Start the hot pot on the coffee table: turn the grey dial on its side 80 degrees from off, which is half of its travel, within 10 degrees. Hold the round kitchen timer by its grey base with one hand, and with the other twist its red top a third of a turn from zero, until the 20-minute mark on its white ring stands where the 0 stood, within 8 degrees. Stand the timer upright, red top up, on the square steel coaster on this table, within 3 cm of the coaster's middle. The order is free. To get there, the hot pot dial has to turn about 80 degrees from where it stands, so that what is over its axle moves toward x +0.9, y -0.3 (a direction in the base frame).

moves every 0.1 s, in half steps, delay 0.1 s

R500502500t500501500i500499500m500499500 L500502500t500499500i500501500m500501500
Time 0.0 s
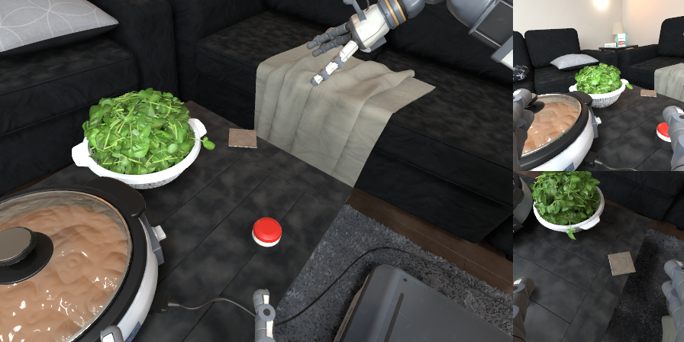C545 R540567406432573509511498599126t500425646i512574647m488574647e599531384 L494580276463507592592514536126t500575645i512426647m488426647e540571228

R500506497t500509500i500491500m500491500 L496504501500498497500t500491500i500509500m500509500
R502512493500496503500t500512500i500488500m500488500 L488508505499496496500t500488500i500512500m500512500
R504524483498492504500t500511500i500489500m500489500 L475514514499494490500t500489500i500511500m500511500
R503536473497488508500t500508499i500490499m500490499 L465520527498490483500t500491500i500511500m500511500
R497550464495486510500t500507500i500489500m500489500 L459526541497484476500t500493500i500511500m500511500
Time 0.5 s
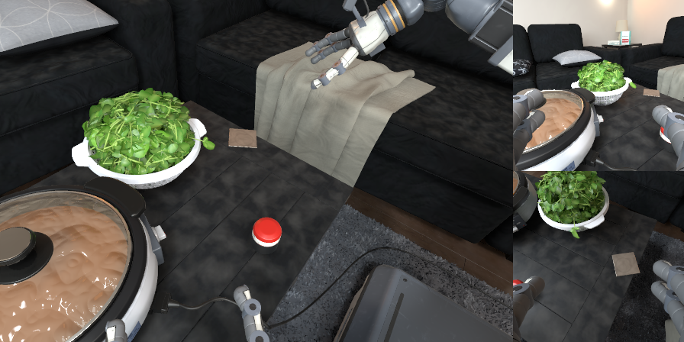C545 R540570403431572506507498600107t500437646i512561647m488561647e600533383 L491582278460510591592509539108t500563646i512438647m488438647e539571229

R495558462495482513500t500506500i500489500m500489500 L455528552496480471500t500494500i500511500m500511500
R492562461495480513500t500506500i500495500m500495500 L456526562494480470500t500494500i500511500m500511500
R490564466495480513500t500507500i500496500m500496500 L459524570494480470500t500494500i500504500m500504500
R490566463495480513500t500499500i500497500m500497500 L464522576494478470500t500493500i500504500m500504500
R492568461495480513500t500511501i500487500m500487500 L471518584494478470500t500492500i500504500m500504500
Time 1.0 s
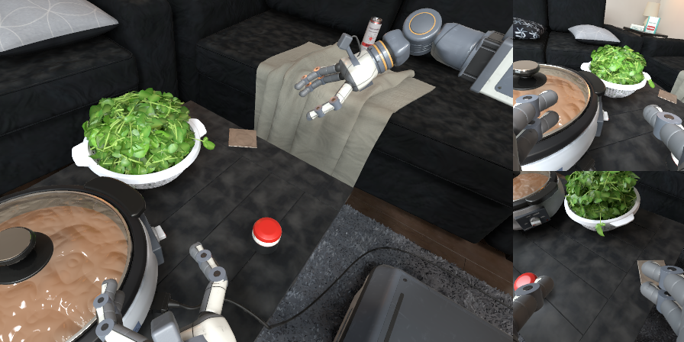C545 R538585393423564491490502600087t500446646i512551647m488551647e603548381 L479588294450526583583488554085t500554646i512451647m488451647e534570244

R496568457495480513500t500502500i500499500m500499500 L480514588496478469500t500501500i500503500m500503500
R499568455495480513500t500508500i500495500m500495500 L489510592496480469500t500489499i500512499m500512499
R505566449495480513500t500499499i500506500m500506500 L500508592496480469500t500498500i500502500m500502500
R508564447495480513500 L510506591494480470500t500496500
R511562444495480513500 L521504589494478470500t500501500i500496500m500496500
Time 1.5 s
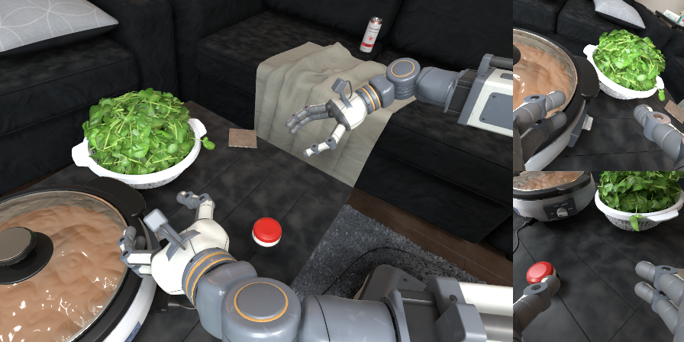C545 R537602381420554475472504596078t500451646i512546647m488546647e604565380 L476592317446545571566470569069t500545646i512459647m488459647e533564267

R513562443495480513500 L530504586496478469500
R514560441495480513500t500499500 L540504580496480469500
R510560442494480511500 L546504571496480469500
R505560446494480511500 L552506563496480469500
R501562450495480513500 L557508556496478469500
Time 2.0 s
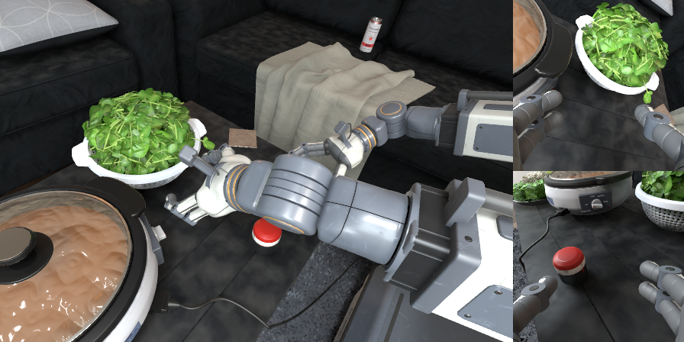C545 R539618365420543458455504589083t500450646i512549647m488549647e605582376 L486593338448563558542459581073t500546646i512456647m488456647e539556289

R496560455495480513500 L562508547496478469500
R491556460495478513500 L563510540496478469500
R486546467497480511500 L557512532497480470500
R481536474497482511500 L544512530497484473500
R484526479497486508500 L529510525497488479500
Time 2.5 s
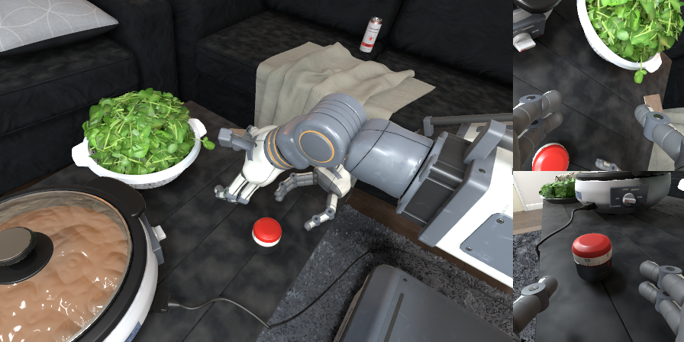C545 R537631355425533442439501580083t500449646i512549647m488549647e600600376 L502595348457578546515455588073t500546646i512456647m488456647e547551304

R489518488497490506500 L513506520498492486500
R495508494 L505504514500496492500
L500502506500498497500
L500502500
hold
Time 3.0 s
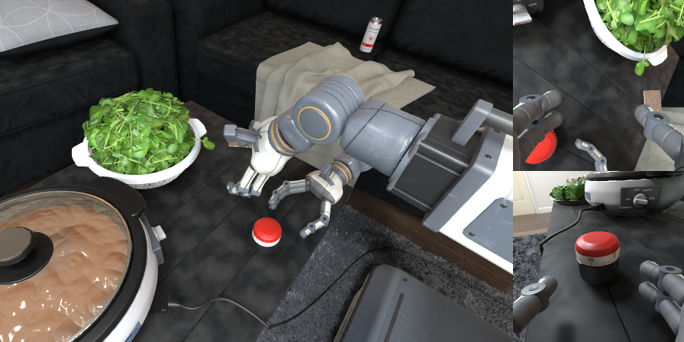C545 R534634352428529438435500576083t500449646i512549647m488549647e595606377 L504596352462582543506456589073t500546646i512456647m488456647e547549310

R500502500
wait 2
R501504499
L501504499
R500502500
hold
L500500500
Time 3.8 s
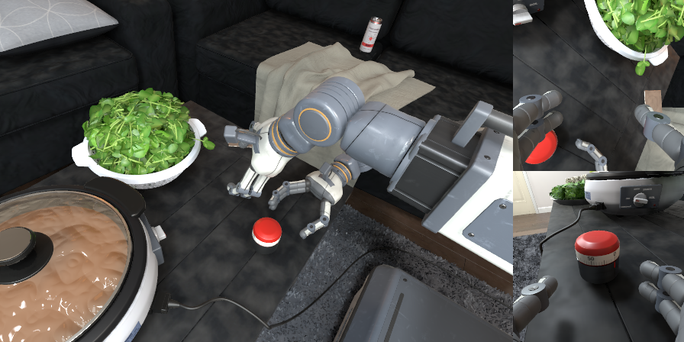C545 R534634352428529438435500576083t500449646i512549647m488549647e595606377 L504597352462582543506456589073t500546646i512456647m488456647e547549309

hold
R496504496
R489508488
R478512479501498501500
R470516470
R465518467
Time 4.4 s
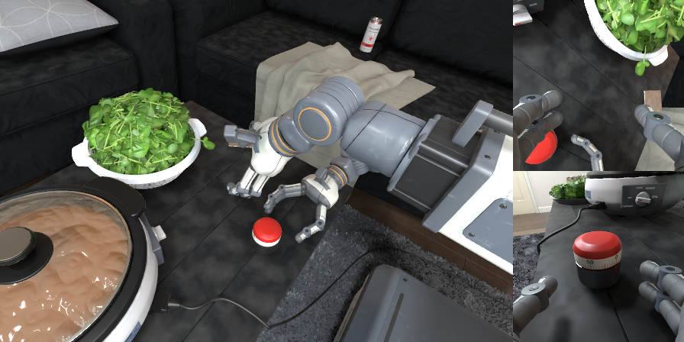C545 R531636349428529437434499575083t500449646i512549647m488549647e593607376 L504597352462582543506456589073t500546646i512456647m488456647e547549310

R465518467
R469514472
R477510478
R487508485
R492506491
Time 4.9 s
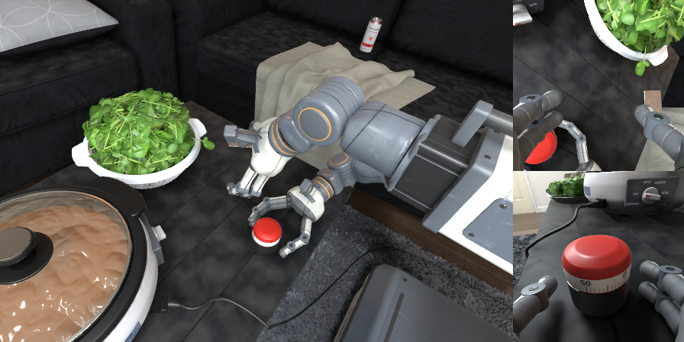C545 R523639342428529437434500575083t500449646i512549647m488549647e585610370 L504597352462582543506456589073t500546646i512456647m488456647e547549310

hold
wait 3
Rt500505500i500496500m500496500
hold
Rt500505500i500496500m500496500
Ri500496500m500496500
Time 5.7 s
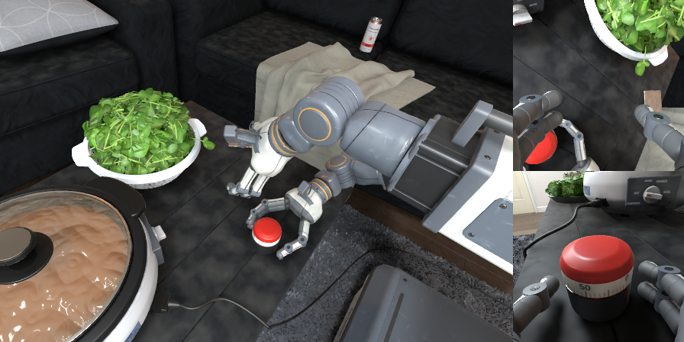C545 R522640342428529437434499575078t500452646i512547647m488547647e584611369 L504597352462582543506456589073t500546646i512456647m488456647e547549310

Ri500496500m500496500
Rt500501500i500495500m500495500
Rt500502500i500495500m500495500
Rt500504500i500495500m500495500
Rt500504500i500495500m500495500
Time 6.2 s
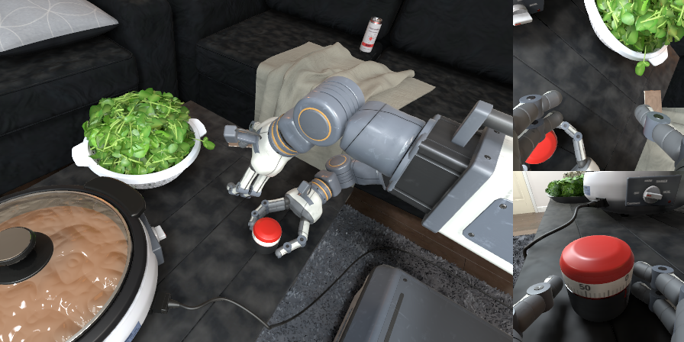C545 R522640342428529437434499575068t500456646i512541647m488541647e584611369 L504597352462582543506456589073t500546646i512456647m488456647e547549310

Rt500505500i500495500m500495500
Rt500505500i500495500m500495500
Rt500505500i500495500m500495500
Rt500501500i500499500m500499500
Rt500510499i500493499m500493499
Rt500519496i500486497m500486497
Rt500526493i500481495m500481495
R500498500
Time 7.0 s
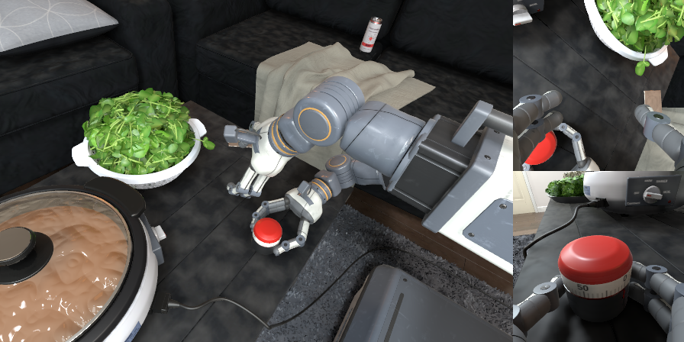C545 R522640342428529437434499575056t500462646i512535647m488535647e584611369 L504597352462582543506456589073t500546646i512456647m488456647e547549310

R500492503t500526493i500479495m500480495
R500484508503500503500
R496472520508500506500m500479496
R491464535512500510500 L501502501
R486460556518500516500 L505504509
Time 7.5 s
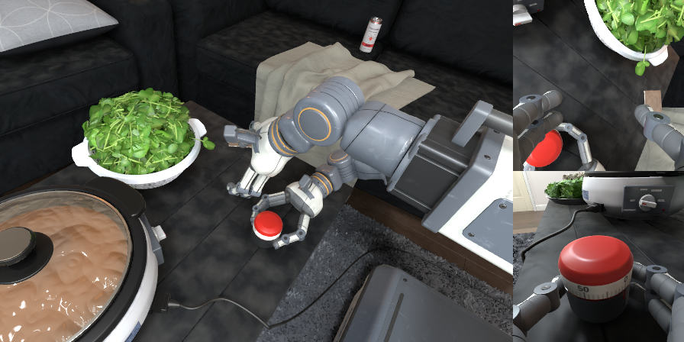C545 R521635344427530438434495575055t500463645i512535646m488535646e584608371 L504597352462582543506456589073t500546646i512456647m488456647e547549310

R481464574522500521500 L512508519
R479470587524500524500 L521516535
R477476594529500525500 L530522551
R476476595529502525500 L535526565
R476476592527502527500 L538526571
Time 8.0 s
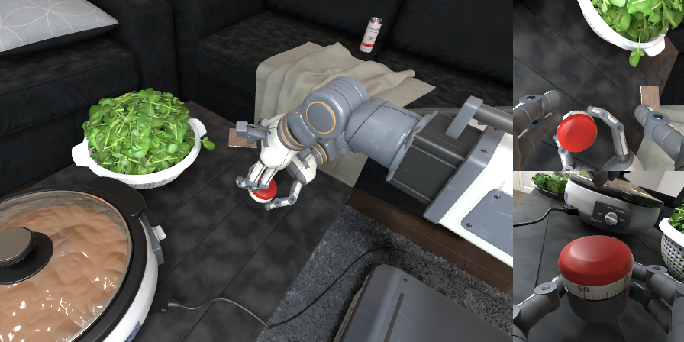C545 R516627366422528444438466571055t500463645i512535646m488535647e583602384 L509600361462582543506456589073t500546646i512456647m488456647e549551315

R478478585524502524500 L537526567
R483482573520500519500 L533522557
R488488552515500513500 L525516539
R494494529510502508500 L516510523
R497496511504502504500 L507504510
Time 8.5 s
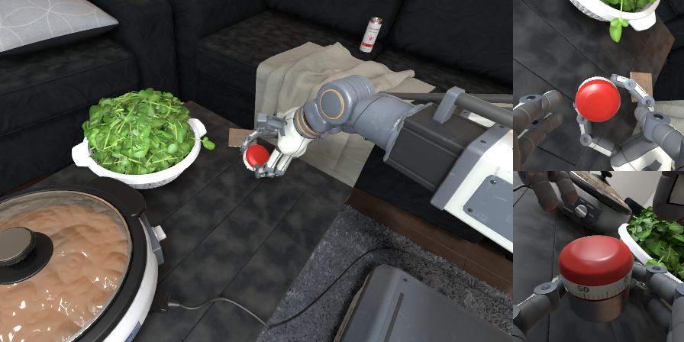C545 R512622385417524449445444562055t500463645i512535646m488535647e580600399 L518605375462582543506456590073t500546646i512456647m488456647e556556328

R500498503
hold
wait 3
R500500497
hold
hold
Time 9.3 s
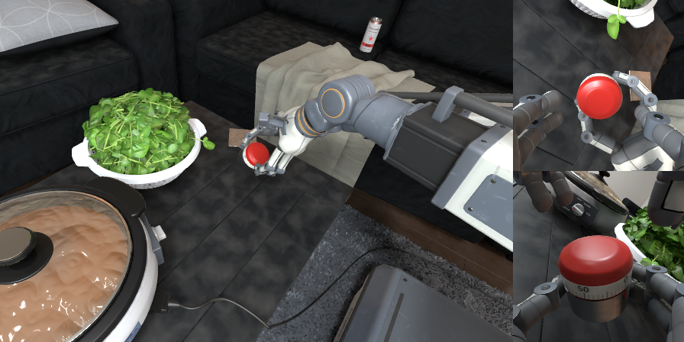C545 R512622386417524450447443562055t500463645i512535646m488535647e580600400 L518606376462582543506456589073t500546646i512456647m488456647e556556329

R501500499 L500502500
L500508503
L498514507
L495524513
L492532515501502501500
